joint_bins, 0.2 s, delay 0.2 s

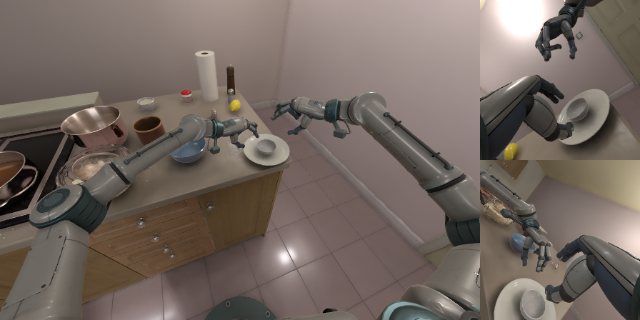R joints 72 71 121 95 -36 -54 -32, 602 -213 191, 33 45 -83, 49 67 56, 60, tips 15 10 122, 23 85 123, 7 85 123, -9 32 78, -18 32 70. L joints 83 26 98 76 -50 -36 -34, 638 -106 103, 20 -48 -85, -29 80 -52, 51, tips 15 -15 122, 24 -81 123, 6 -81 123, -8 -30 76, -18 -31 66. Torso joints 787. Camera 129 -10 534, 68 -8 -72, -12 -99 0

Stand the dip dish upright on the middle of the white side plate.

128 128 128 128 128 128 128 164 128 128 128 128 128 128 128 128 128 128 128 128 128 128 128 127 135 132 134 133 126 125 164 128 128 128 128 128 128 128 128 128 128 128 128 128 128 129 128
